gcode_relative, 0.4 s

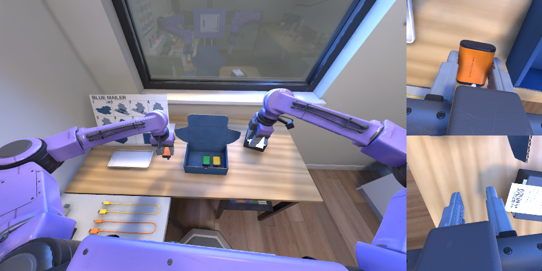R 512 -175 212, -1 12 -99, 100 4 0, 32. L 481 217 119, 0 1 -100, 5 -100 -1, 41. Base. Head 5 50. Camera 127 7 684, 64 6 -77, 9 -100 0

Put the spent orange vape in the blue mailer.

T2 G91 G1 X17.0 Y-84.5 Z-3.0 A-0.3 B0.2 C-0.5 S37.1
